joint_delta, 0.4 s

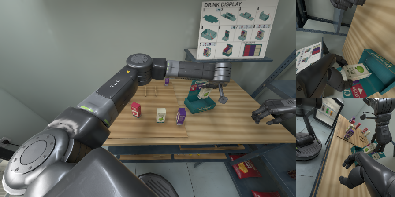R joints 85 24 -62 30 102 -103 -95, 587 -249 132, 0 -1 -100, -26 97 -1, 31, tips 15 24 124, 24 70 126, 7 70 126, -10 40 66, -22 39 60. L joints 97 12 -95 75 49 -63 15, 654 19 179, 45 45 -77, -69 73 2, 43, tips 16 -16 124, 24 -75 125, 7 -75 125, -10 -43 56, -22 -42 51. Torso joints 309. Base. Head 35 43. Camera 77 45 543, 58 41 -70, 57 -82 -2

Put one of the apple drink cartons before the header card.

R500501500503500500502499t500500500i500500500m500500500r500500500l500500499 L477394486294509540472485t501486498i499508499m500507498r500500500l501500500 B500500500
